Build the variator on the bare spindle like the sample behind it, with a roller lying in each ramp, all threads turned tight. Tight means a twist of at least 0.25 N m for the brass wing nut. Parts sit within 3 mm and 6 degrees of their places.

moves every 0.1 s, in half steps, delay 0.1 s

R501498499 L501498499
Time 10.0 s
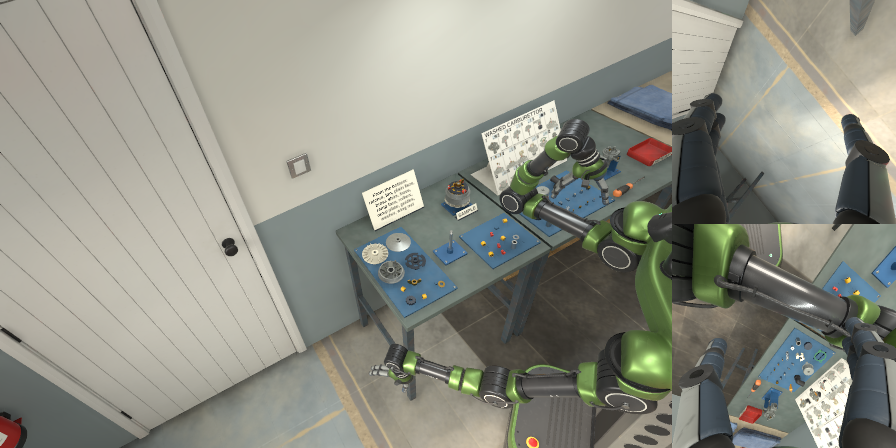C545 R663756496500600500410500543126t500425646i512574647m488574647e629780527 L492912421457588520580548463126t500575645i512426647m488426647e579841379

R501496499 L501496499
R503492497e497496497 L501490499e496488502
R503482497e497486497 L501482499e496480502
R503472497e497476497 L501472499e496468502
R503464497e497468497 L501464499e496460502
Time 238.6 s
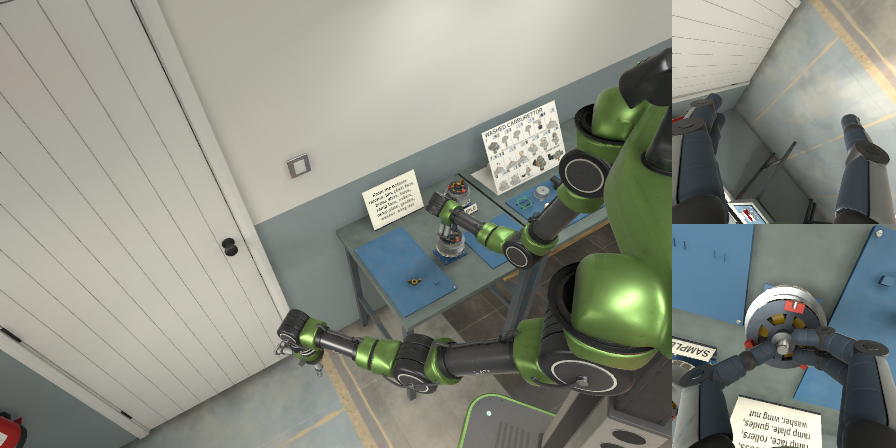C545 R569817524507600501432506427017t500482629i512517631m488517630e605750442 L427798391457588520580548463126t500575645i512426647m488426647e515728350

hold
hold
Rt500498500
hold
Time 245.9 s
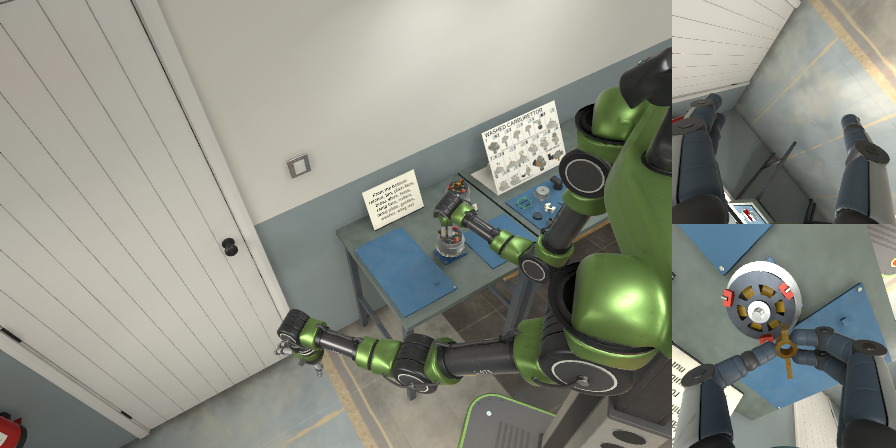C545 R562809519501600502492502400013t500485629i512515631m488515631e613753432 L427798391457588520580548463126t500575645i512426647m488426647e515728350

Rt500502499i500496497m500497498
hold
Ri500496498
hold
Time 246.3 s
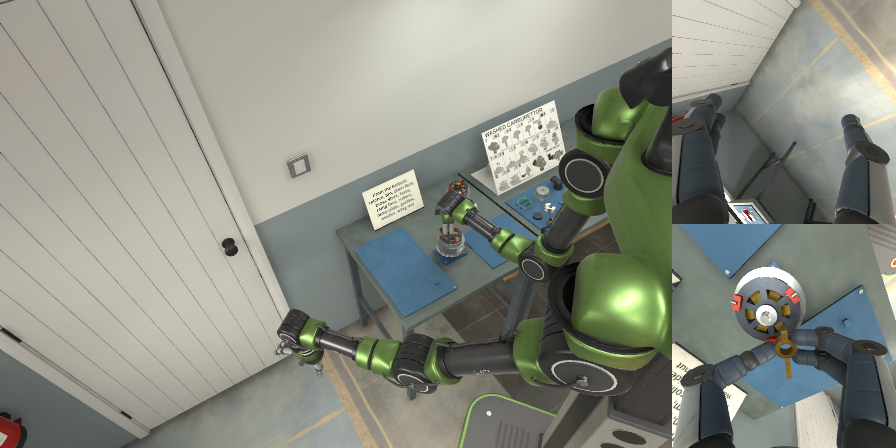C545 R563809520500600501491501400013t500484629i512515630m488515630e614753432 L427798391457588520580548463126t500575645i512426647m488426647e515728350

hold
hold
R512504508497500500500
R524512518496500502500
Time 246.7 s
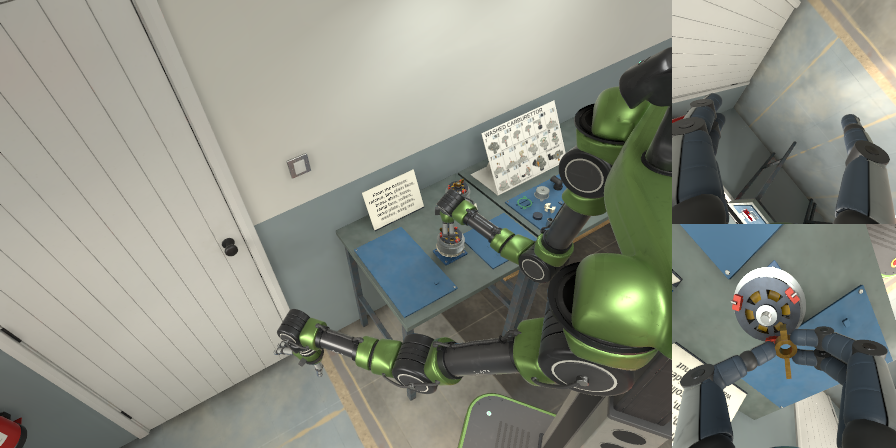C545 R563809520500600501491501400013t500484629i512515631m488515630e613753432 L427798391457588520580548463126t500575645i512426647m488426647e515728350

R533518526493500502500
R531520525495500503500
R522518517496500502500
R512518508
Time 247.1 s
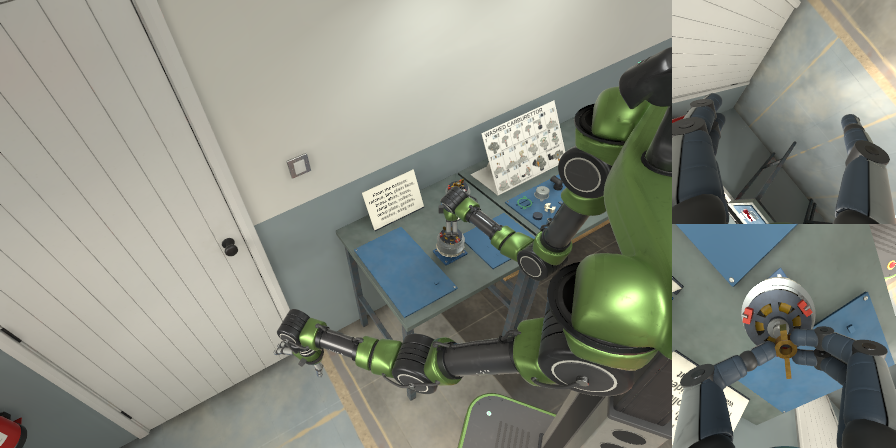C545 R568812524499600497491497400013t500484629i512515631m488515630e613752435 L427798391457588520580548463126t500575645i512426647m488426647e515728350

R504516501
R501512499
hold
R501504499
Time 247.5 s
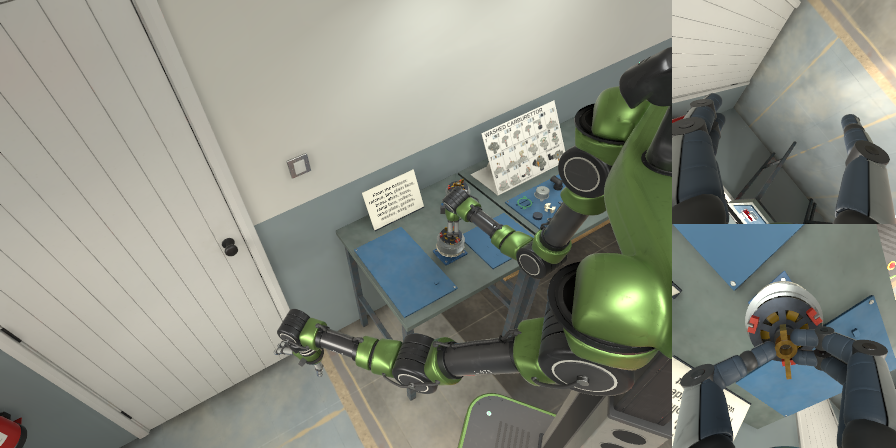C545 R569815525499600497491497400013t500484629i512515630m488515630e613752435 L427798391457588520580548463126t500575645i512426647m488426647e515728350

hold
Rt500504499
Ri500495498m500496499
R501502499500504500500t500505498
R501502499500520500500
R501502499500542500500m500496498
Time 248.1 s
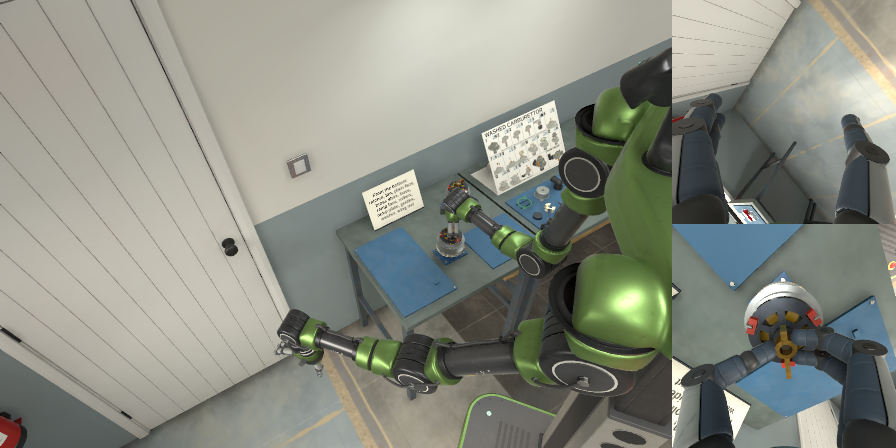C545 R569815525499600497490497401013t500485629i512515630m488515630e613752435 L427798391457588520580548463126t500575645i512426647m488426647e515728350

R501502499500570500500
R503502497500592500500
R503502497501606501500
R501502499500610500500
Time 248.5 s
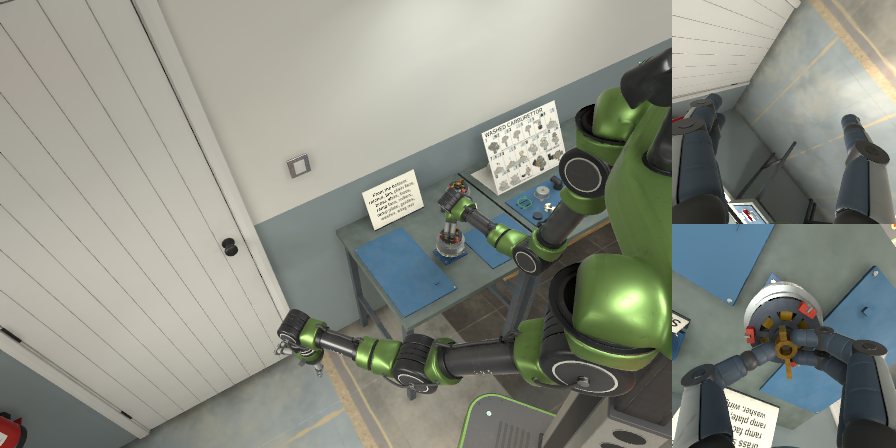C545 R569815524497600497449496414013t500485629i512514630m488515630e609751440 L427798391457588520580548463126t500575645i512426647m488426647e515728350

R501500499501594499500
R501500499501574499500
R501496499501544499500
R501492499
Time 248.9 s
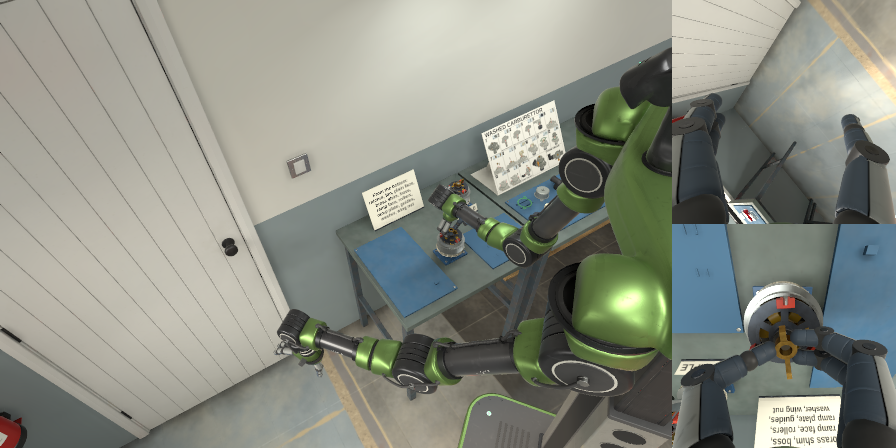C545 R569815524497600500412497453013t500485629i512515630m488515630e604749446 L427798391457588520580548463126t500575645i512426647m488426647e515728350

R501490499
R501490499500502500500
R501490499
hold
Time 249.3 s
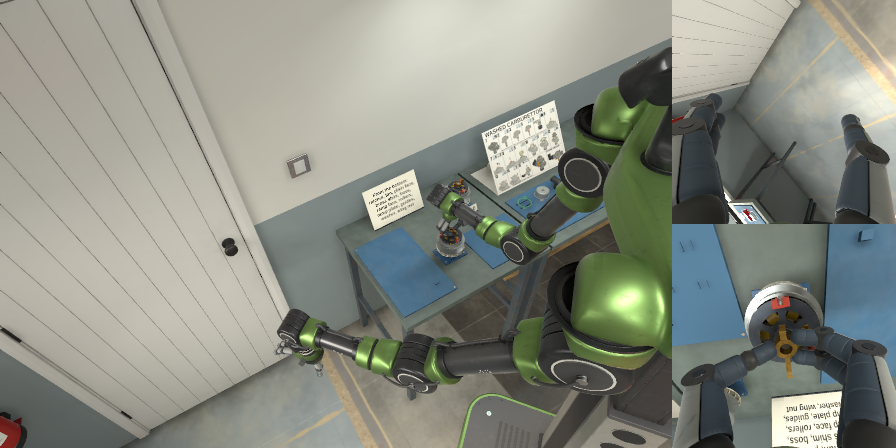C545 R569815524497600500409497458013t500485629i512515631m488515630e604749446 L427798392457588520580548463126t500575645i512426647m488426647e515728350

hold
hold
R499484499500500497500t500502499i500497498m500498499
R497474497501500493500t500500499i500499500m500500501
R497470497t500498500i500502500m500502500
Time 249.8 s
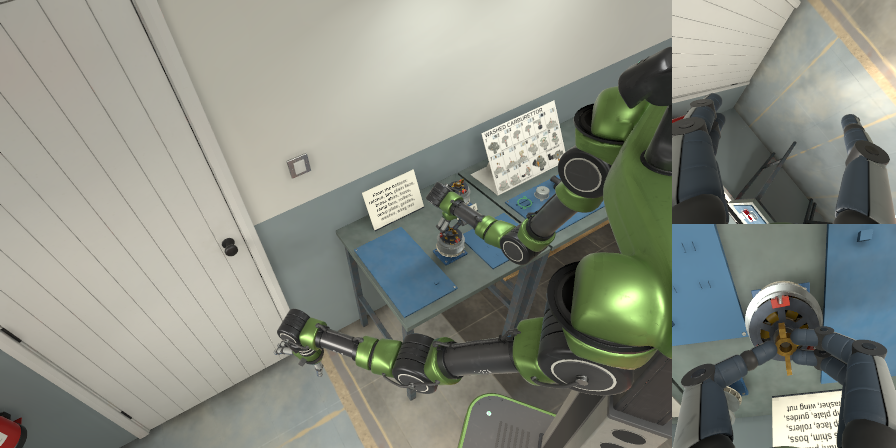C545 R569813525498600500409499458012t500485629i512515631m488514630e604749446 L427798391457588520580548463126t500575645i512426647m488426647e515728350

R498476496t500496500i500503500m500504500
R495486493t500489501i500511500m500511500
R491492489t500482502i500518501m500518503
R488496484t500476513i500524512m500524514
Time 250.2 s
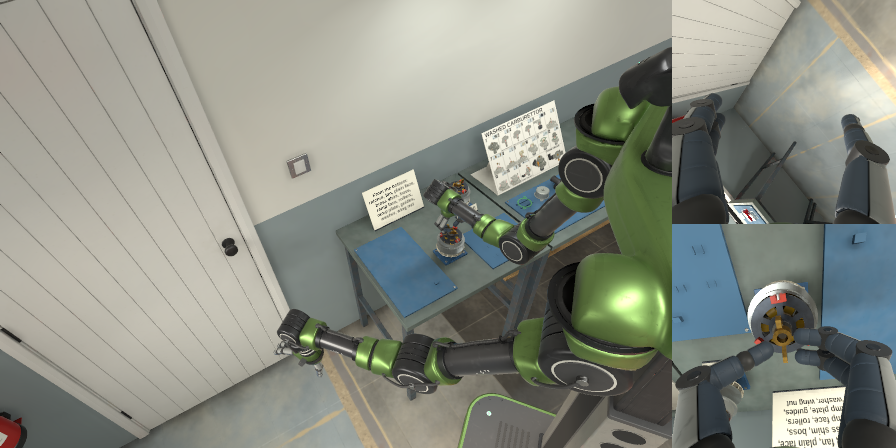C545 R568810524500600500409500458030t500476630i512523631m488523631e603749446 L427798391457588520580548463126t500575645i512426647m488426647e515728350

R485498478t500476515i500526515m500523515
R486500474t500483512i500519512
R484500470m500509504
R484498467t500494502i500504502m500506502
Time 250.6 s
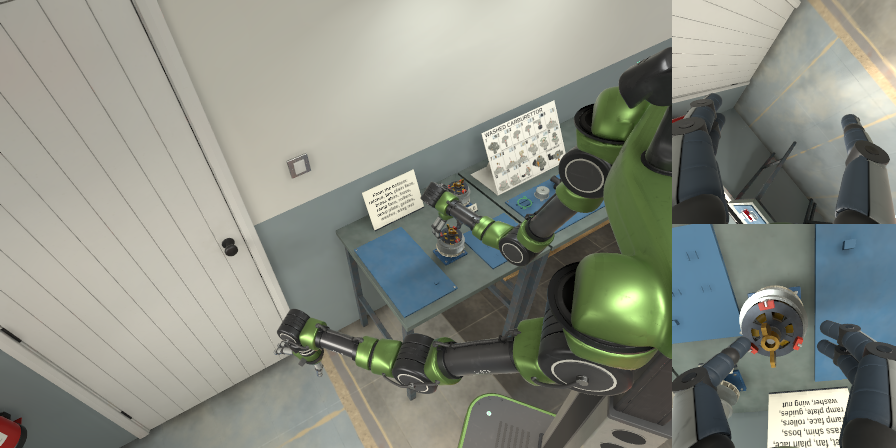C545 R565810520500600500409500458079t500452645i512549646m488546646e603749445 L427798391457588520580548463126t500575645i512426647m488426647e515728350

R481498464
R472498465
R463500470
R450500487
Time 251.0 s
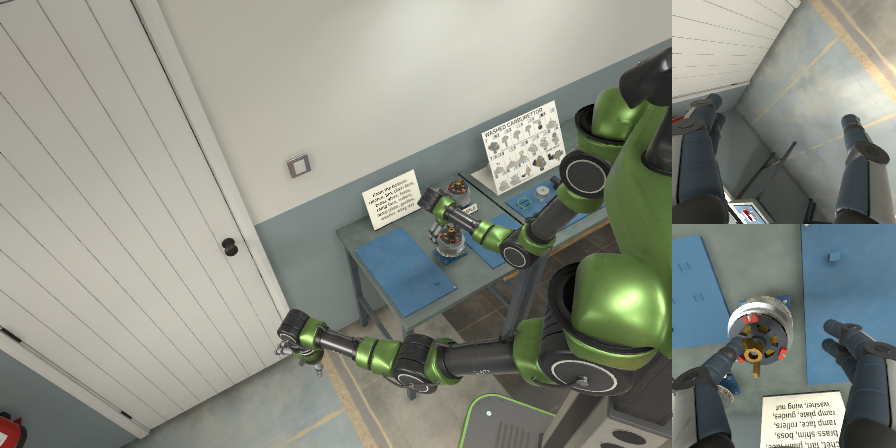C545 R560810514500600500409500458088t500446645i512551647m488551647e602749442 L427798391457588520580548463126t500575645i512426647m488426647e515728350

R444500506t500503500
R452498532
R473498554t500505501
R506498562
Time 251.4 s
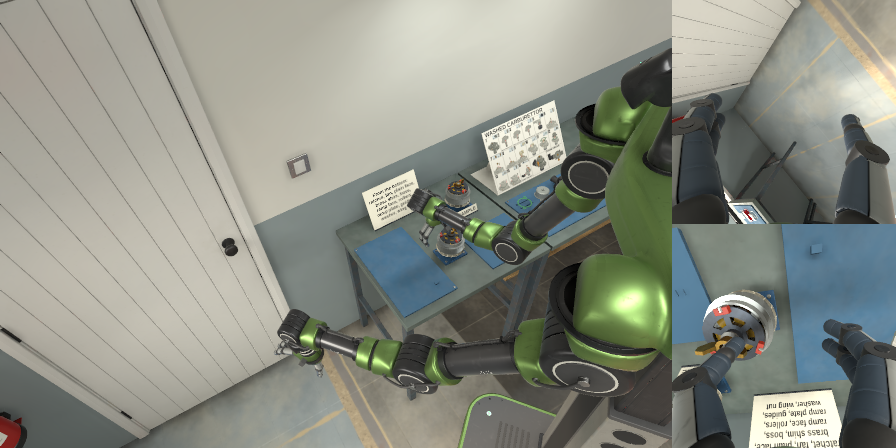C545 R552810518500600500409500458085t500448645i512551647m488551647e595746448 L427798391457588520580548463126t500575645i512426647m488426647e515728350

R537498552
R559500521
R565500491
R550500459t500497499
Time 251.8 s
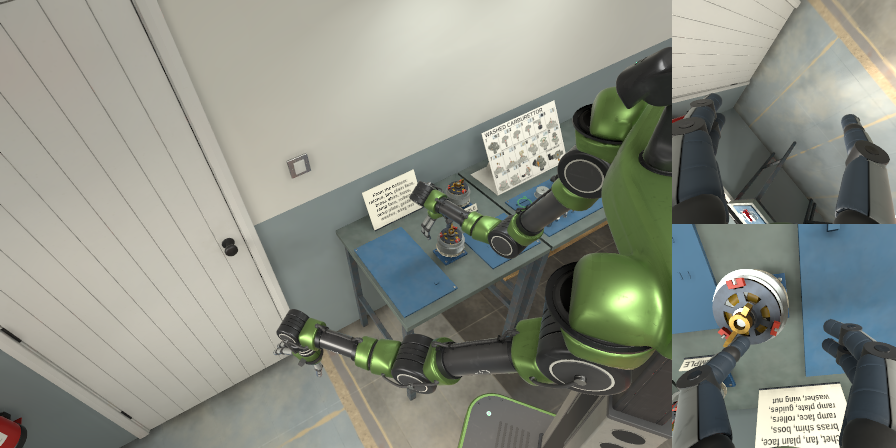C545 R559810524500600500409500458081t500453646i512551647m488551647e598747449 L427799391457588520580548463126t500575645i512426647m488426647e515728350

R526500440t500496499
R489500437t500496499
R460500448t500497500
R444498479t500499500
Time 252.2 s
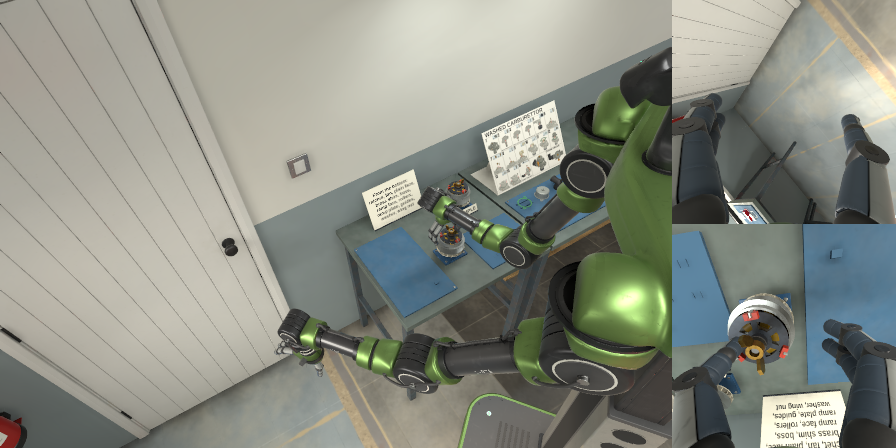C545 R560810514500600500409500458088t500446645i512551647m488551647e602749443 L428798391457588520579548463126t500575645i512426647m488426647e515728350

R441500509t500502500
R458498541t500504500
R479498562t500505501
R516498560t500504501
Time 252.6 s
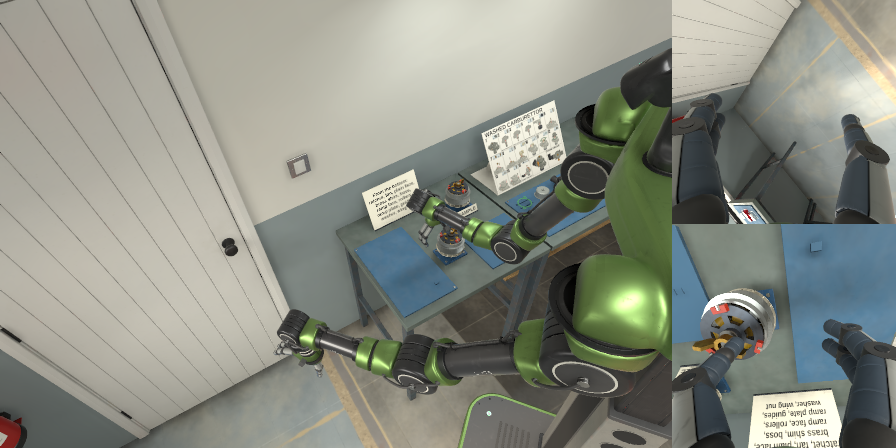C545 R552810518501600500409500458086t500448645i512551647m488551647e595746449 L427798391457588520580548463126t500575645i512426647m488426647e515728350

R545500546
R562500512
R563498481
R544498451t500497499
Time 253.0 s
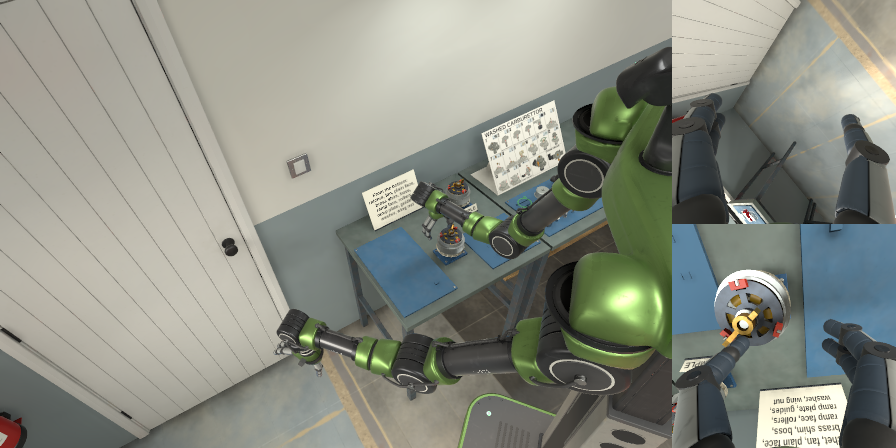C545 R560810523500600500409500458082t500452646i512551647m488551647e599747449 L427799392457588520580548463126t500575645i512426647m488426647e515728350

R516500437t500496499
R481500440t500496499
R454500456
R440500489
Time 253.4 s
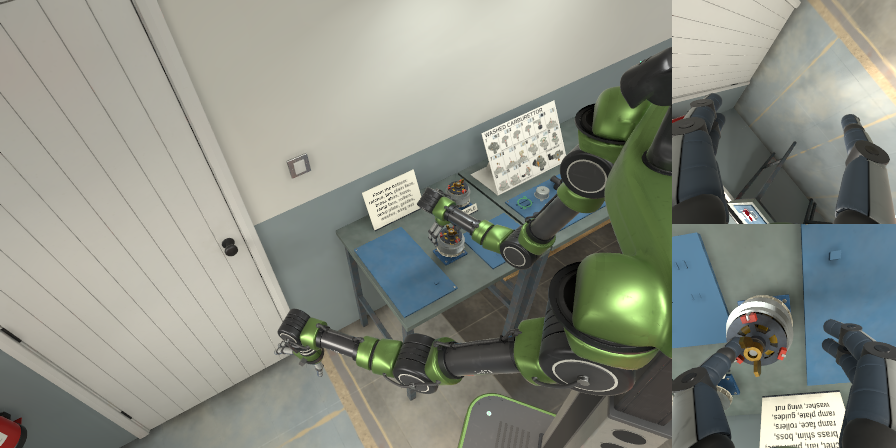C545 R559810514500600500409500458089t500445645i512551647m488551647e602749443 L428798391457588520579548463126t500575645i512426647m488426647e515728350

R442500520
R466498547t500505501
R491498564
R527500557t500504501
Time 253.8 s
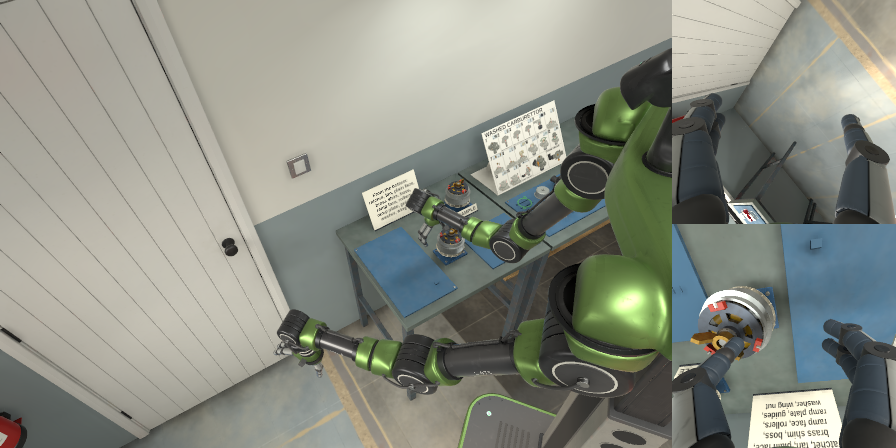C545 R552811519501600500409500458085t500449645i512551647m488551647e595746450 L427799391457588520580548463126t500575645i512426647m488426647e515728350

R552500538
R564498503t500499500
R558498471t500497500
R535498446t500496500
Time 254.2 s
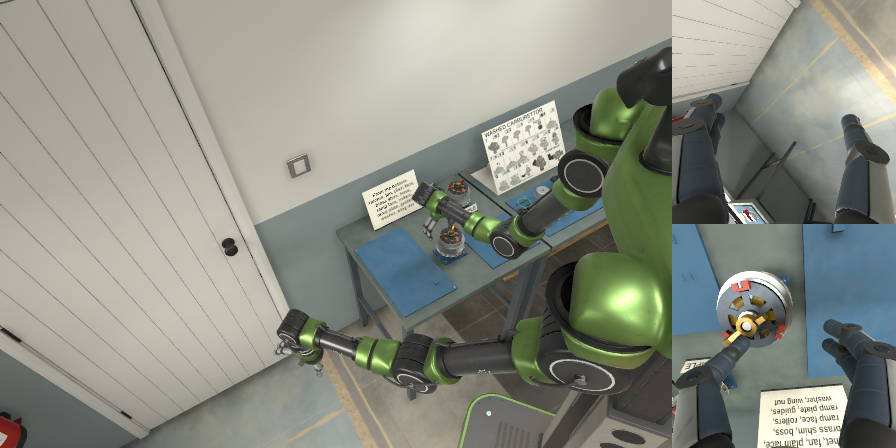C545 R560811523500600500409500458082t500452646i512551647m488551647e600747448 L427799392457588520580548463126t500575645i512426647m488426647e515728350

R505500435t500495500
R470500444
R448500465
R441500501t500502500
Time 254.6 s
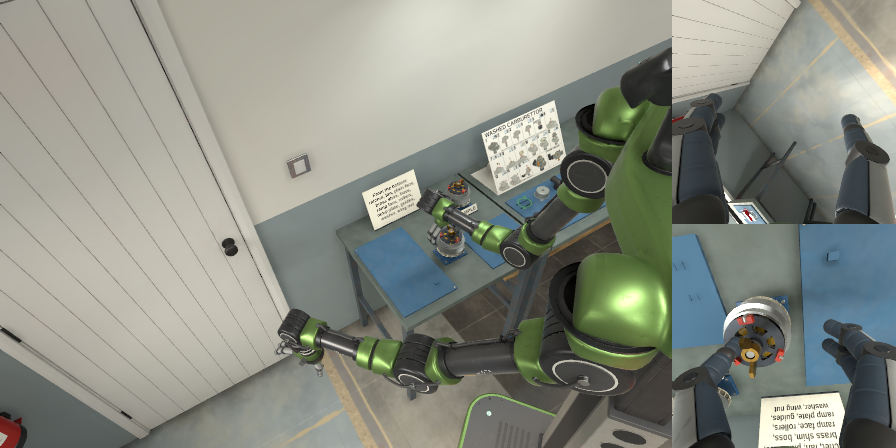C545 R558811514500600500409500458089t500444646i512551647m488551647e601749443 L428798391457588520579548463126t500575645i512426647m488426647e515728350

R446500530
R472498553t500505500
R501498565
R531498552
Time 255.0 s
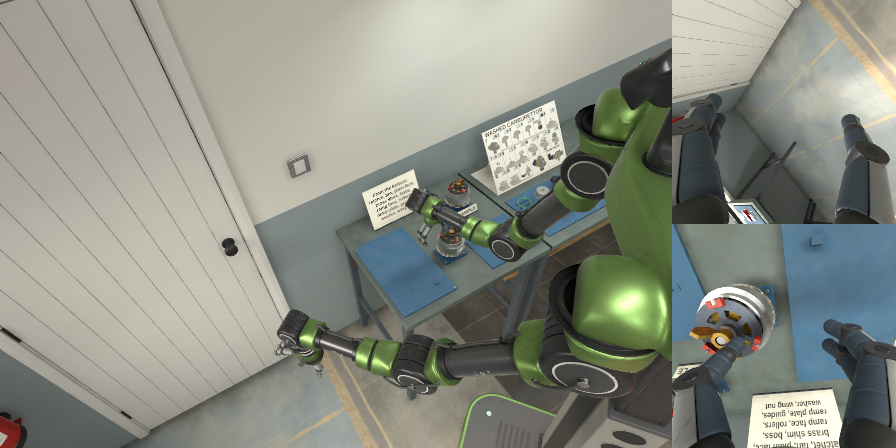C545 R552811520500600500409500458084t500450646i512551647m488551647e595745450 L427799391457588520580548463126t500575645i512426647m488426647e515728350

R548500530
R550500504
R543498488
R530498481t500497500
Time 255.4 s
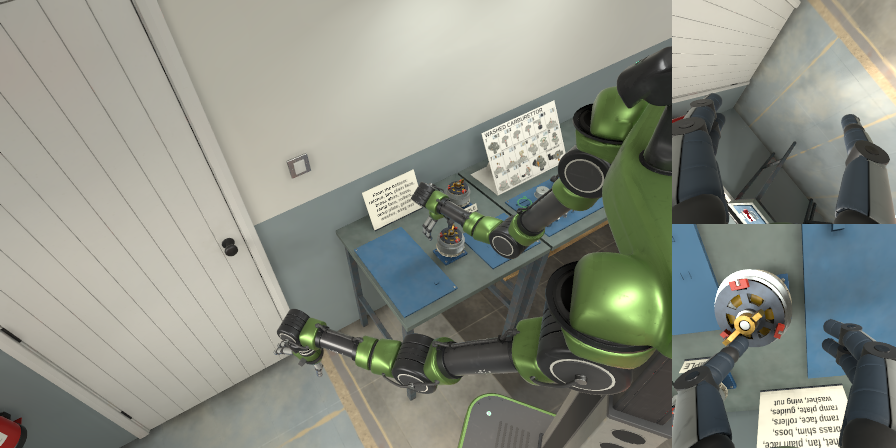C545 R559811524500600500409500458083t500451646i512551647m488551647e598747449 L427798391457588520580548463126t500575645i512426647m488426647e515728350

R519498482
Rt500496500
R505500491t500496499
hold
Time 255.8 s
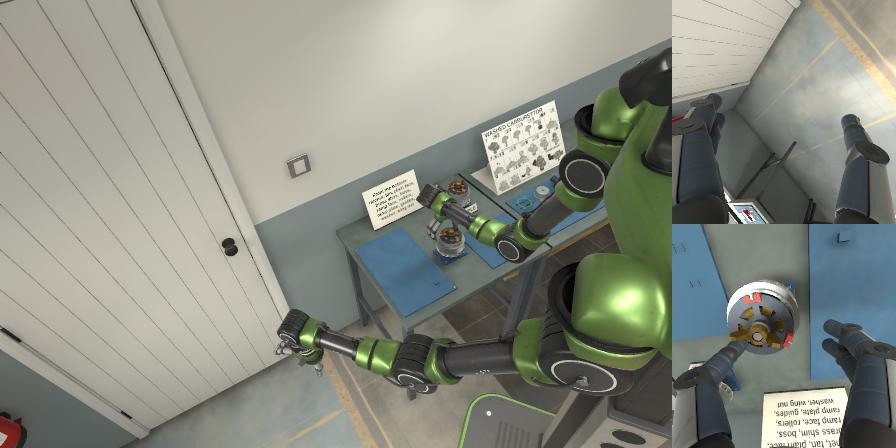C545 R561811522500600500410500457085t500449646i512551647m488551647e600748447 L427798391457588520580548463126t500575645i512426647m488426647e515728350

hold
hold
hold
R504498493
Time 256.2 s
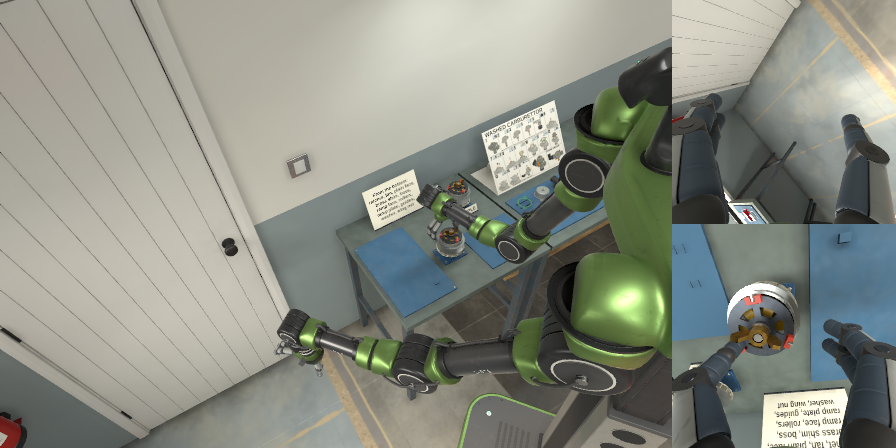C545 R562811522500600500410500457087t500447645i512551647m488551647e601748447 L427798391457588520580548463126t500575645i512426647m488426647e515728350

R505498488t500500501
R505498486
R503498484
R503498484t500501500
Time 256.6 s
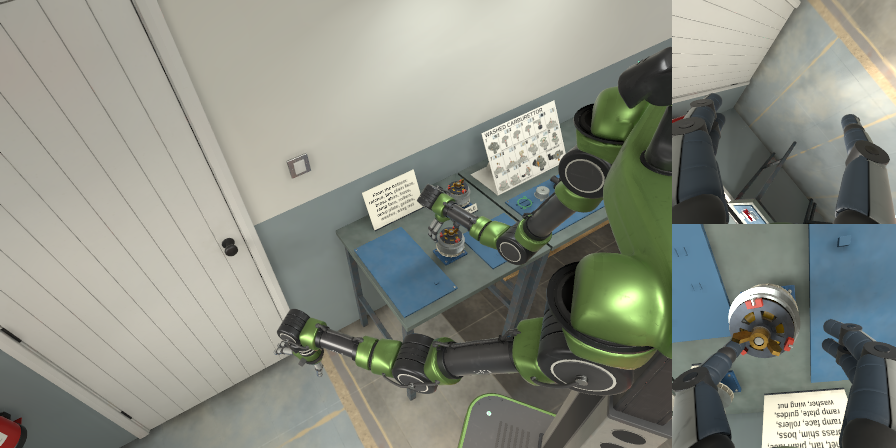C545 R562811520500600500410500457087t500447646i512551647m488551647e601748446 L427798391457588520580548463126t500575645i512426647m488426647e515728350

R502500483
R502500483
R500500482
R499498480t500502500
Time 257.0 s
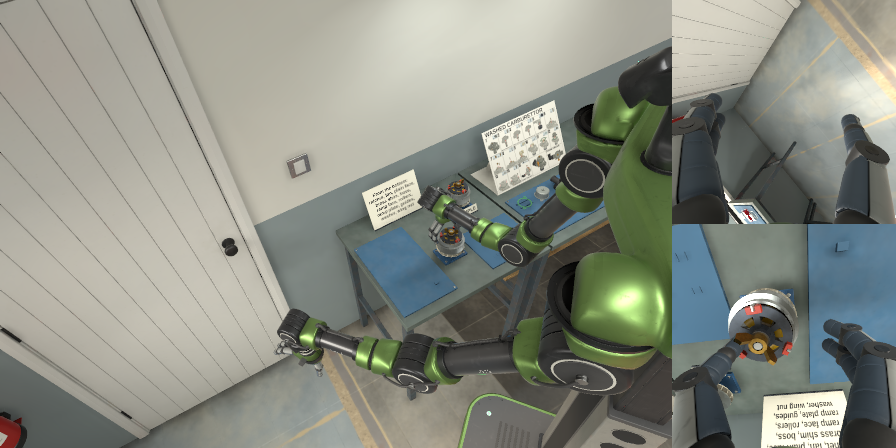C545 R562811519500600500410500457087t500447645i512551647m488551647e602749444 L427798392457588520580548463126t500575645i512426647m488426647e515728350

R499498480
R496498480t500503500
R493498481t500504500
R492498482
